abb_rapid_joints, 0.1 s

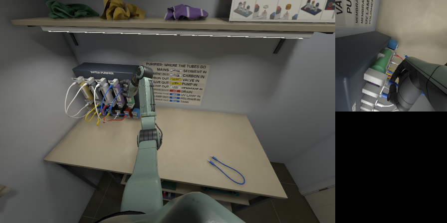R joints 47 56 75 42 -100 142, 733 -435 345, 98 20 -8, -9 4 -99, 0, tips 18 45 126, 24 70 131, 8 54 76, -14 52 68. Torso joints 570. Base. Head -54 43. Camera 78 -64 756, 43 -59 -68, -81 -59 0
MoveAbsJ [47.0,56.3,74.7,41.8,-99.8,142.3], vmax, fine, tool0;
g_MoveTo 0.0;
Set_thumb [18.1,45.4,125.8];
Set_index [24.2,69.9,130.5];
Set_middle [8.2,53.8,76.0];
Set_ring [-13.7,52.2,67.7];
Set_torso [569.8];
Set_base [0.0,0.0,0.0];
Set_head [-54.1,42.9];

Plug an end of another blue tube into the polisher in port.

MoveAbsJ [46.9,56.1,75.2,41.6,-99.5,141.6], vmax, fine, tool0;
Set_thumb [25.8,66.9,112.7];
Set_index [30.7,42.8,113.2];
Set_middle [8.2,53.3,76.8];
Set_ring [-13.7,52.3,67.7];
Set_base [0.1,0.0,0.0];
